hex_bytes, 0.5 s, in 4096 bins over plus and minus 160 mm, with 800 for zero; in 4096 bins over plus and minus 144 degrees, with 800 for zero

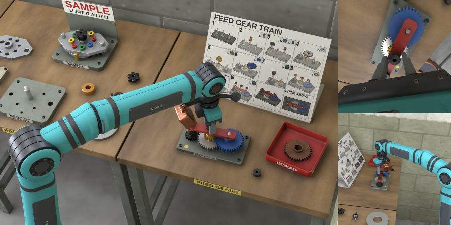R 17 1466 1153, 0 100 0, 30 0 -95, 35. Camera 1565, -6 77 64, 100 8 0

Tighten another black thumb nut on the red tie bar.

7FD7FF8058017FF860CCB
